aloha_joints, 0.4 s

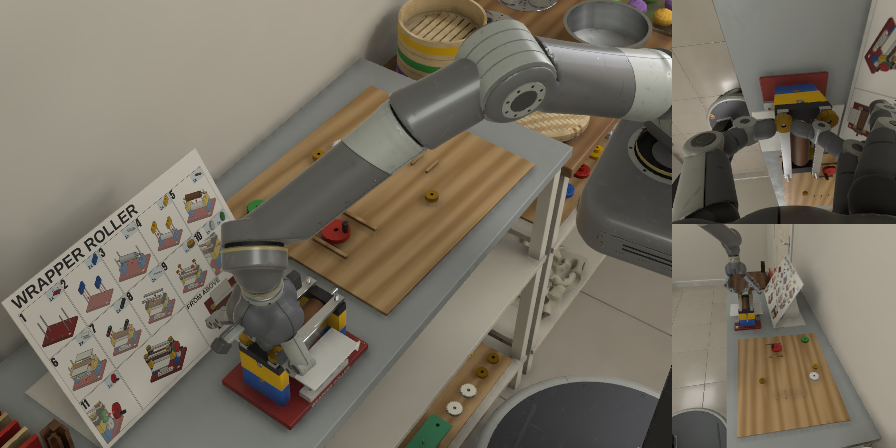R joints -56 58 -12 72 -12 65 46, 504 482 142, 2 -12 -99, 96 -29 5, 16, tips 0 -21 157, 30 113 166, 0 18 161, -30 118 163. Torso joints 912. Base. Camera -48 1265 1397, 34 -61 -71, -88 -47 -2
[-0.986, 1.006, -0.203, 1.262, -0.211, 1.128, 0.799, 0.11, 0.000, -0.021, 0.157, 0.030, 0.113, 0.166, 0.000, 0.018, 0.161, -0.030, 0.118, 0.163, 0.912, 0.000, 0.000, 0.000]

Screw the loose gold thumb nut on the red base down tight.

[-1.103, 1.034, -0.401, 1.274, -0.005, 1.139, 1.540, 0.01, 0.000, -0.013, 0.154, 0.030, 0.112, 0.167, 0.000, 0.001, 0.150, -0.030, 0.115, 0.165, 0.912, 0.000, 0.000, 0.000]
